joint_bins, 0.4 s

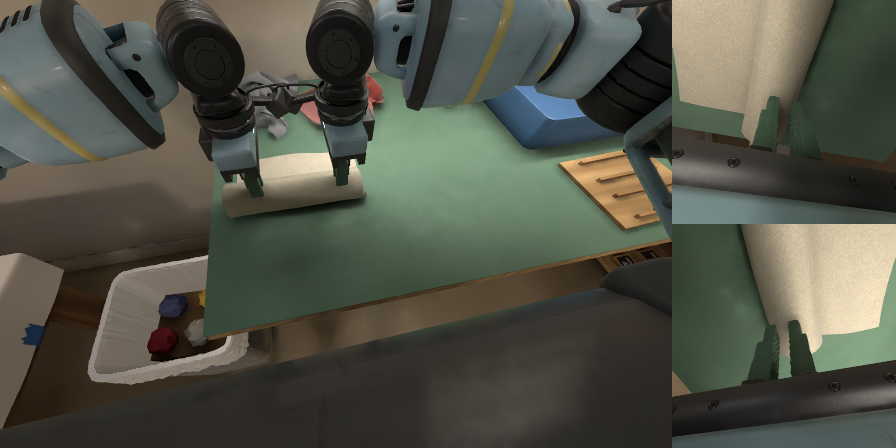R joints 129 26 -92 98 95 -90 -17, 513 -87 64, 0 -1 -100, 100 -1 0, 12. L joints 123 21 -84 94 90 -96 -17, 517 60 64, 0 0 -100, -100 1 0, 12. Torso joints 307. Base. Head -12 58. Camera 212 -14 393, 52 -11 -85, -21 -98 0

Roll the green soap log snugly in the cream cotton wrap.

126 123 129 110 127 127 116 28 128 123 128 110 126 128 115 28 128 128 128 128 128 128
